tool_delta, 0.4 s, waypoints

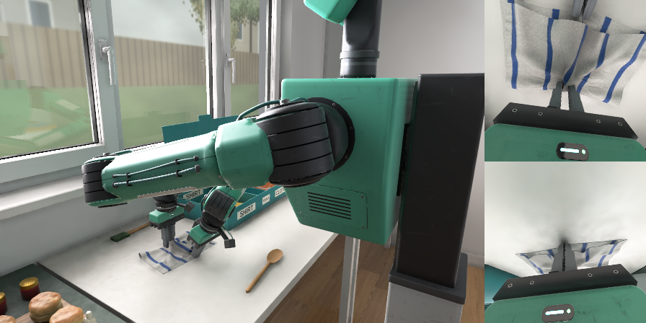R -145 527 930, -39 88 28, -57 0 -82, 2. L -248 529 1004, 0 100 0, -58 0 -81, 14. Base. Camera 543, 0 24 97, 100 0 0

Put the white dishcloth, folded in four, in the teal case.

R500500500500500500498 L501501505499500500495 B500500500
